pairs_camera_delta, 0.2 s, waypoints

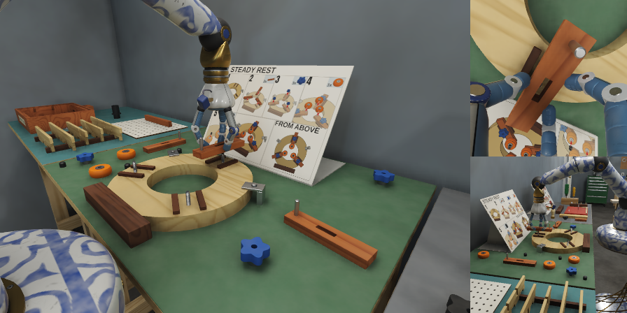R -45 -34 651, 0 94 33, -72 -23 65, 43, tips 0 -32 147, 24 14 146, -24 14 146. Base. Camera 279, -1 -94 -35

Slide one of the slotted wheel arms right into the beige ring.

position x=+1 y=+4 z=+0 rotation rx=-0.2 ry=+1.0 rz=-1.1 grip=-15 thumb thumb_x=+0 thumb_y=+5 thumb_z=-1 index index_x=-1 index_y=-3 index_z=-1 middle middle_x=+1 middle_y=-3 middle_z=-1 | base forward=+0 left=+0 turn_left=+0.0
